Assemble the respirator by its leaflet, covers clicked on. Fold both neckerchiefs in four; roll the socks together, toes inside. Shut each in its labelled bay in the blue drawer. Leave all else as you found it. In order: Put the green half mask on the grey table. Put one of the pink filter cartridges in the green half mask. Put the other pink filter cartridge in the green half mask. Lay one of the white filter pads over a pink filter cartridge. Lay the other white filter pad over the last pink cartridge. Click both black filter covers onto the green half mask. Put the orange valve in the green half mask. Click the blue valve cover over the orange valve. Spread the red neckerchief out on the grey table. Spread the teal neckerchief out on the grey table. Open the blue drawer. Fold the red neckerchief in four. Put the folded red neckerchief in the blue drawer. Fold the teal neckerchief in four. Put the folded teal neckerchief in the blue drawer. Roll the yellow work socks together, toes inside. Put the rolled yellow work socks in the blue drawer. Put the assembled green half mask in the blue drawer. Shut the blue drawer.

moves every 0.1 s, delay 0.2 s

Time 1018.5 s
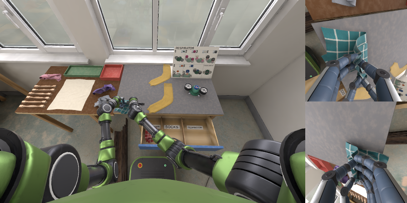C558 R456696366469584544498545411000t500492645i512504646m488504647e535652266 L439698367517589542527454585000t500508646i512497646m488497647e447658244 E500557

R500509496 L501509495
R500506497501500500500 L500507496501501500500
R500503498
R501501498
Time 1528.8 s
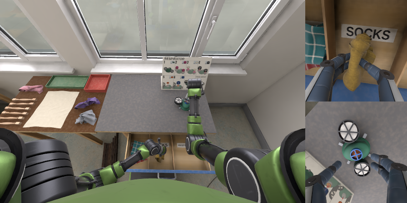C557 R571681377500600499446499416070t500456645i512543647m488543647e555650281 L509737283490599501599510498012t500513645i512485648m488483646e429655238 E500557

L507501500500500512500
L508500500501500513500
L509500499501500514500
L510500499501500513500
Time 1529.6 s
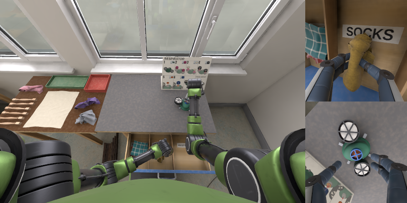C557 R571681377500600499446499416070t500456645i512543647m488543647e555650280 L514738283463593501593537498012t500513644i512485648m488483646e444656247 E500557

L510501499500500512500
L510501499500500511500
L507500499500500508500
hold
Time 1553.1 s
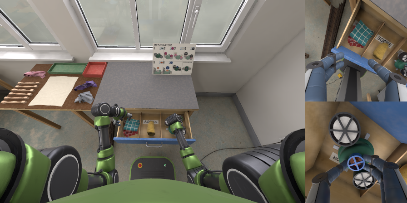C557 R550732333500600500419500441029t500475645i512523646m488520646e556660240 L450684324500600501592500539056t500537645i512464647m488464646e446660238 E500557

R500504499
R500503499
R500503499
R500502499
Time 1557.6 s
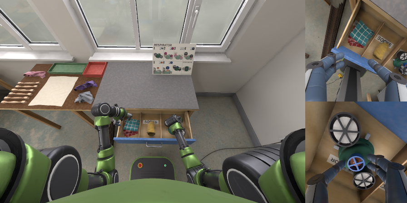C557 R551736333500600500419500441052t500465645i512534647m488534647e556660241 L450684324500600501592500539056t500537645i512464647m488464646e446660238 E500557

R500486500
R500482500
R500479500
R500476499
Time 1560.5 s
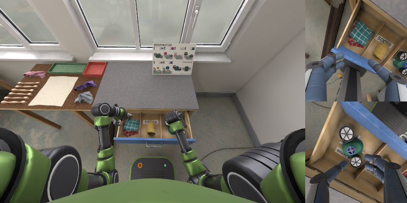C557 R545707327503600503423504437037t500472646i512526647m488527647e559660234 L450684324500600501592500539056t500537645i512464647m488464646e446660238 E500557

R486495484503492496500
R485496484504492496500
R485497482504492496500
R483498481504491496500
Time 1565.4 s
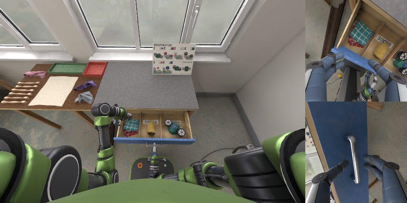C557 R504736290502556582498583444034t500474645i512525647m488525647e564660245 L451684324500600501592500539056t500537645i512464647m488464646e446660238 E500557

hold
Rt500505500i500494500m500495500
hold
Rt500505500i500494500m500495500
Rt500505500i500494500m500495500
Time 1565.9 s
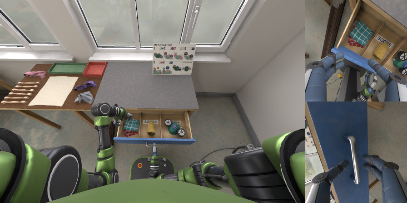C557 R504736290502556583498583444025t500478645i512520647m488521647e564660245 L451684324500600501592500539056t500537645i512464647m488464646e446660238 E500557

Rt500505500i500494500m500495500
Rt500505500i500494500m500495500
Rt500505500i500494500m500495500
Rt500505500i500494500m500495500
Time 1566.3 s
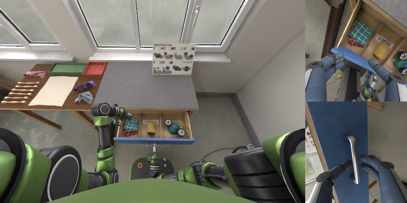C557 R504736290502556583498583444015t500483645i512515647m488516647e564660245 L451684324500600501592500539056t500537645i512464647m488464646e446660238 E500557

Rt500501500i500494500m500495500
Rt500499500i500494500m500495500
Ri500499499m500495500
Rm500495500
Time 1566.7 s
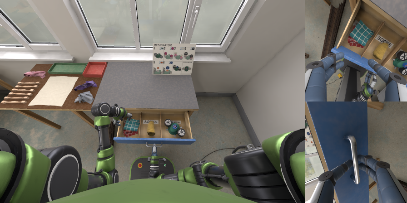C557 R504737290502556583498583444008t500484646i512509648m488510647e564660245 L451684324500600501592500539056t500537645i512464647m488464646e446660238 E500557

Rt500507498i500493497m500496498
Rt500515494i500486495m500490495
Rt500522489i500480491m500484491
Rt500523488i500480490m500483491
Ri500480490
Rt500515493m500485493
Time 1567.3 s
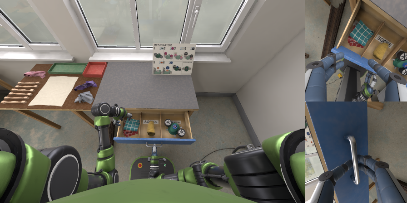C557 R504737291502556583498583444002t500489644i512507647m488508646e564660245 L451684324500600500592500539056t500537645i512464647m488464646e446660238 E500557

hold
Rt500511494
Rt500512493i500484492
hold
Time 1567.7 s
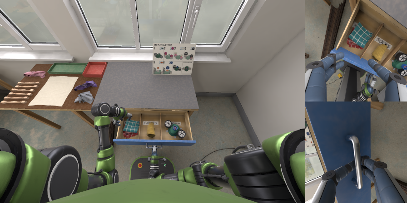C557 R504737291502556583498583444000t500497641i512503645m488503644e563660245 L451684324500600501592500539056t500537645i512464647m488464646e446660237 E500557

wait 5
Rt500513493m500488495
hold
hold
Rm500487493
R500498498
R500498500
R500497501
R500497503
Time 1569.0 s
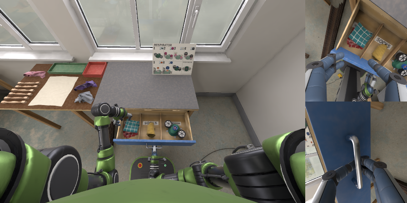C557 R504737291502556583498583444000t500498641i512503645m488503645e563660245 L451684324500600500592500539056t500537645i512464647m488464646e446660237 E500557

R500498504i500484492
R500498506501500500500
R500498507
R500499510
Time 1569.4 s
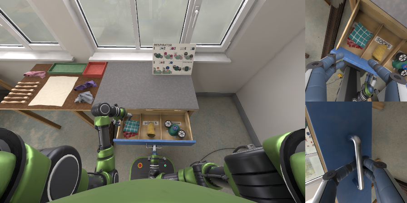C557 R504737292502556583498583444000t500499641i512502645m488503644e564660245 L451684324500600500592500539056t500537645i512464647m488464646e446660238 E500557

R500500498
hold
hold
hold
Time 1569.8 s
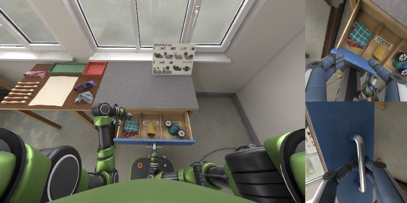C557 R504737294502555583498583445000t500499641i512502645m488503644e563660245 L451684324500600501592500539056t500537645i512464647m488464646e446660238 E500557

hold
Rt500508495i500488494m500491495
Rt500502499i500493497m500495498
Rt500496502i500498500m500500501
Rt500493503i500501501m500503502
Rm500503501
R501499500m500502500
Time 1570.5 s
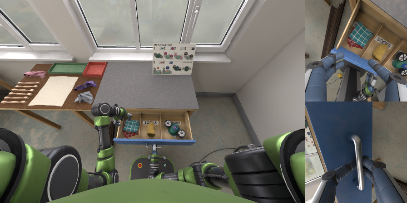C557 R504737293502555583498583445000t500495642i512503646m488504646e563660245 L451684324500600501592500539056t500537645i512464647m488464646e446660238 E500557

R501499502t500501500i500497498m500499499
R500499504t500510495i500490495m500491496
R500500505t500518490i500484491m500485493
R500499506t500515492i500485492m500487494
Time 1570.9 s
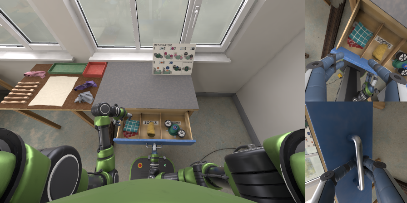C557 R504737294502555583498583445000t500494643i512503646m488504645e564660245 L451684324500600501592500539056t500537645i512464647m488464646e446660238 E500557

R500499507t500507497i500490496m500494497
R501499509t500499501i500496499m500499500
R501499511t500494503i500500501m500503502
R501499513t500497501i500497499m500501500
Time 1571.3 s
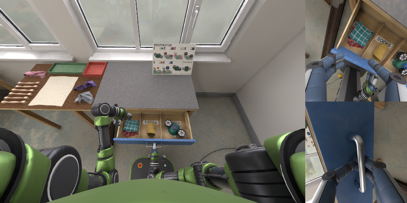C557 R504737296502555583498583445000t500497642i512502646m488503645e564660244 L451684324500600501592500539056t500537645i512464647m488464646e446660238 E500557

R501499515t500506497i500490495m500493496
R501499517501500500500t500514492i500484491m500486492
R501500518t500515492i500483491m500486493
R500499519t500513493
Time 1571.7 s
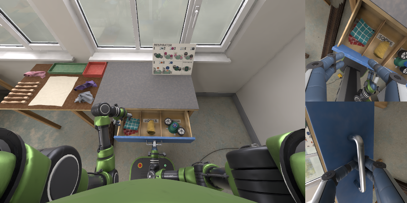C557 R505737301502555583498583445000t500497641i512502646m488503644e564660244 L451684324500600501592500539056t500537645i512464647m488464646e446660238 E500557

R500499519501500500500
R500499519
R501499520501500500500
R501499521501500500500
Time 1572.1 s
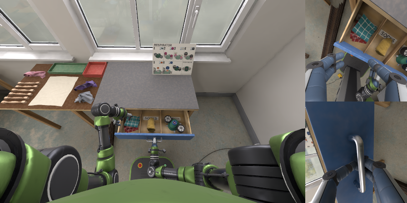C557 R505737308503554584498584446000t500499641i512501645m488502644e563660243 L451684324500600501592500539056t500537645i512464647m488464646e446660238 E500557

R501499521
R501499522501500500500t500507497i500488494m500491496
R501499522501500500500t500501500i500493497m500497499
R501499523501500500500t500495503i500498500m500502501
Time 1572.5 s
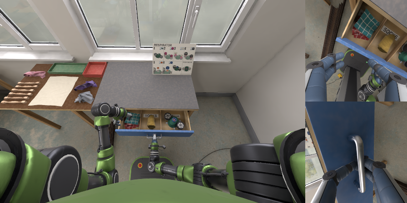C557 R505737315503554584498584446000t500499641i512501645m488502644e561660242 L451684324500600501592500539056t500537645i512464647m488464646e446660238 E500557

R501499524501500500500t500493502i500500501m500503501
R501500524502500500500t500494502
R501500524t500502499i500494497m500496498
R501500524t500510495i500487493m500489495
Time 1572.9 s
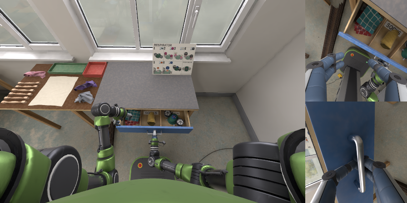C557 R505737323503552585498585448000t500496642i512503647m488505646e558660243 L451684324500600501592500539056t500537645i512464647m488464646e446660238 E500557

R501500524501500500500t500515492i500484491m500486493
R500499524t500510495i500487493m500490495
R500499523501500500500t500505498i500490495m500494497
R500499522501500500500t500501500i500494497m500497498
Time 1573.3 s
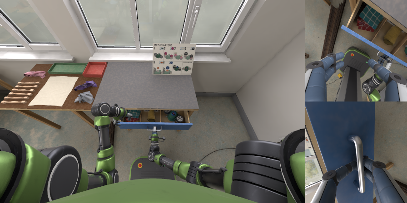C557 R506737331503551586498586449000t500499641i512501645m488502645e554660244 L451684324500600501592500539056t500537645i512464647m488464646e446660238 E500557

R501499521502500500500t500497502i500497499m500499500
R501499521t500497502i500498499m500500501
R501500521m500499500
R501500521501500500500m500499499
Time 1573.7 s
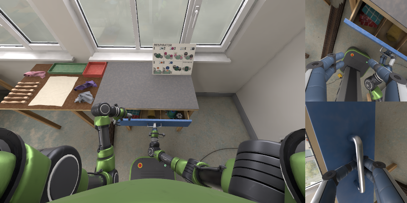C557 R506737340503550587498587450000t500496642i512502646m488504646e550660247 L450684324500600501592500539056t500537645i512464647m488464646e446660238 E500557

R501500520t500499501i500496499
R501500519501500500500t500501500i500497498m500497498
R501500518i500496498
R501500516501500500500t500502499i500495497m500496498
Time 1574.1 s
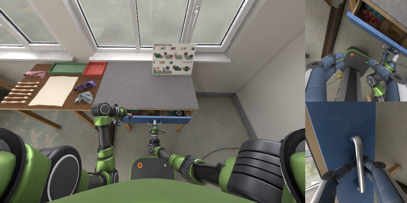C557 R506737346503549587498587451000t500496642i512502646m488504645e547660251 L451684324500600501592500539056t500537645i512464647m488464646e446660238 E500557

R501499514t500503499m500495498
R501499512501500500500i500494497
R501499510t500504499i500493497m500494498
R500500508501500500500t500504498m500494497
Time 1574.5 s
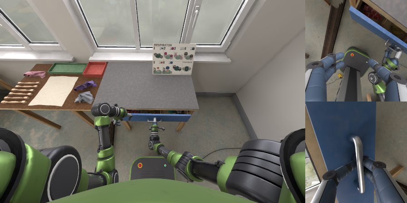C557 R506737351503548587498587452000t500497642i512502646m488503645e544659255 L451684324500600501592500539056t500537645i512464647m488464646e446660238 E500557

R500500507t500505497i500492496m500493497
R500499505501500500500t500506497i500491496m500492496
Rt500507497
Rt500502499i500495497m500496498
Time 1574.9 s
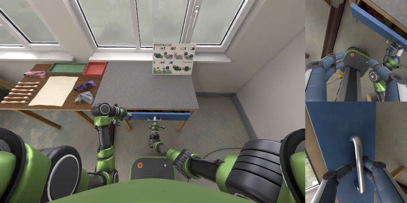C557 R506737353503548588498588452000t500498642i512502646m488503645e542658258 L451684324500600501592500539056t500537645i512464647m488464646e446660238 E500557

Rt500496503i500499500m500501501
Rt500495502i500501500
Rm500501500
Rt500504498i500494497m500494497
R500500501t500512493i500487493m500487493
R501500502t500513493i500486492m500486493
R501499504t500512493i500485492
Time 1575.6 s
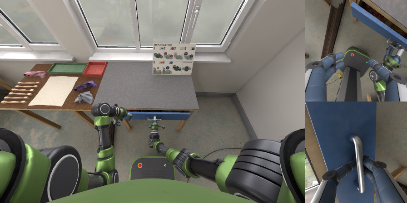C557 R506737354503548588498588452000t500498642i512502646m488502645e542658258 L451684324500600501592500539056t500537645i512464647m488464646e446660238 E500557

R501499506t500512493m500487493
R500499507t500512493i500485492m500487493
R500499508
R500499508m500487493
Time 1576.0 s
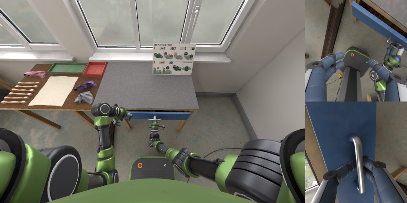C557 R507737355503548588498588453000t500499641i512501645m488501645e541658259 L451684324500600501592500539056t500537645i512464647m488464646e446660238 E500557

R500499508t500511494i500487493m500488494
R500499507t500505498i500492497m500494497
R500499507t500498501i500497499m500499499
R501499507t500493503i500502501m500503501
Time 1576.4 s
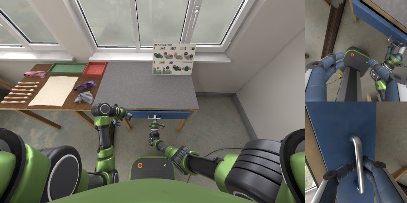C557 R506737358503547588498588453000t500499641i512501645m488501645e539657262 L451684324500600501592500539056t500537645i512464647m488464646e446660238 E500557

R501499507
R501499507
R500500506t500502499i500496498m500496498
R500500505t500510494i500489494m500489494
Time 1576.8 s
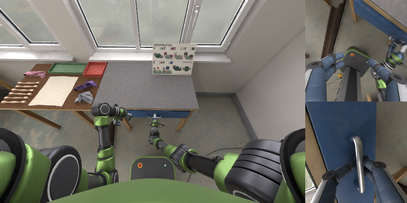C557 R507737360503547588498588453000t500496642i512502646m488504646e538657264 L451684324500600501592500539056t500537645i512464647m488464646e446660238 E500557

R500500504t500515491i500485492m500485492
R500499505
R501499505t500512493
R501498504t500512494
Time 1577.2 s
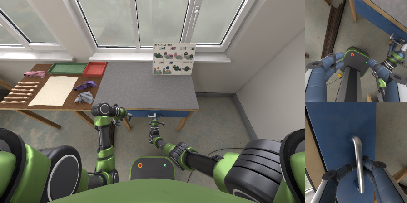C557 R507737361503548588498588452000t500499640i512501645m488501644e537656266 L451684324500600501592500539056t500537645i512464647m488464646e446660238 E500557

R501499504i500486493
R501499503
R501499504t500510495i500488494m500489495
R501499504t500504498i500493497m500494498
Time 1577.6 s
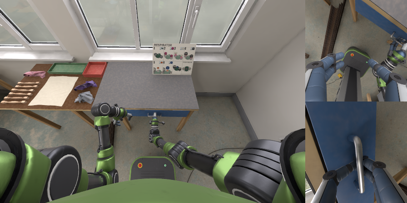C557 R507737363503547588498588453000t500500641i512501645m488501644e536655268 L451684324500600501592500539056t500537645i512464647m488464646e446660238 E500557

R500499504t500498501i500498499m500499500
R500499503t500493503i500502501m500503501
R501499502m500503501
R501499503t500495502i500502501
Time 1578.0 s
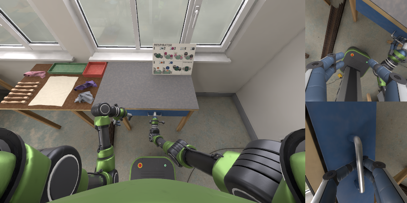C557 R507737364503547588498588453000t500498641i512501645m488502645e535654269 L451684324500600501592500539056t500537645i512464647m488464646e446660238 E500557

R501500503t500498501i500499500m500500499
R501500503t500507496i500493496m500492496
R501499504t500514492i500487493m500486493
R501499505t500514492i500486493m500486493
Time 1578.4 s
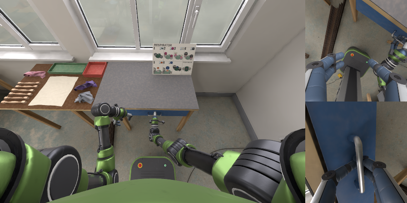C557 R507737365503547588498588453000t500496642i512501645m488503645e534654271 L451684324500600501592500539056t500537645i512464647m488464646e446660238 E500557

R500499500m500487493
hold
Rt500512494i500486493m500487493
hold
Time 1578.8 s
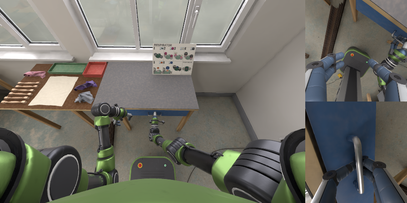C557 R507737365503548588498588452000t500499640i512500645m488501644e534654271 L451684324500600501592500539056t500537645i512464647m488464646e446660238 E500557

R501498500
Ri500487493
Rt500509495i500489495m500490495
R500498499t500503498i500494497m500495497
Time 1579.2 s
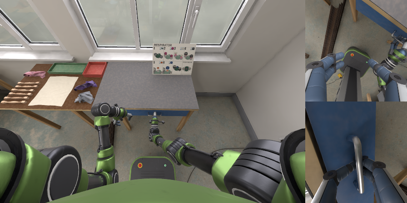C557 R507737365503548588498588452000t500500640i512500645m488501644e534654270 L451684324500600501592500539056t500537645i512464647m488464646e446660238 E500557

R500498497t500497501i500499500m500499500
R500498496t500492503i500503501m500503501
R501499494m500503501
Rm500503501
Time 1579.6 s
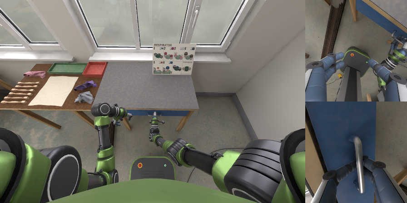C557 R507737364503547588498588453000t500497641i512501645m488502645e535655269 L451684324500600500592500539056t500537645i512464647m488464646e446660238 E500557

hold
R500499499
Rt500506498i500495498m500495498
Rt500515492i500488494m500488494
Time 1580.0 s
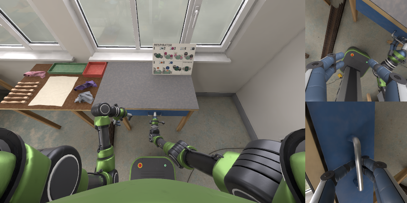C557 R507737363503547588498588453000t500492643i512504646m488505646e536655267 L451684324500600501592500539056t500537645i512464647m488464646e446660237 E500557

Rt500519490i500484492m500485492
Rt500513492i500489494m500490494
R501499499501500500500t500495500i500507500m500507500
R501499498t500473504i500528503m500525503
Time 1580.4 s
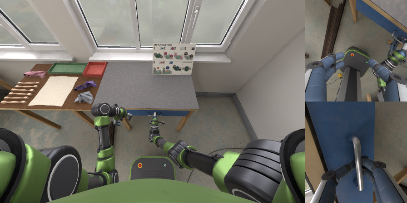C557 R507737363503547588498588453000t500497641i512501645m488501644e536655267 L451684324500600500592500539056t500537645i512464647m488464646e446660237 E500557

R500499497t500466504i500534502m500530503
R500499496t500471503i500529502m500529502
R500497498t500477502m500517500
R500496499t500480502
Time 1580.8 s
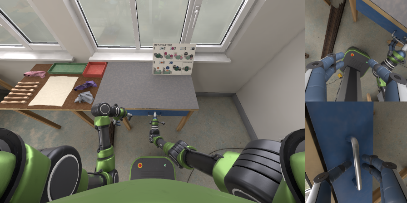C557 R507737362503547588499588453037t500476643i512531647m488529647e536655267 L451684324500600501592500539056t500537645i512464647m488464646e446660237 E500557

R500497499t500481502i500502500m500502500
R500497499t500482502
R499497499t500483501i500500499
R499496498t500485501i500499499
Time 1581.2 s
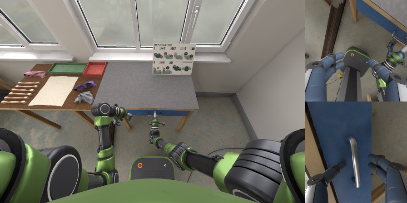C557 R507737361503547588499588453053t500466645i512537647m488536647e538656265 L451684324500600500592500539056t500537645i512464647m488464646e446660238 E500557

R499496497t500486501
R499497495
R500497494t500492501
R500497491t500496500
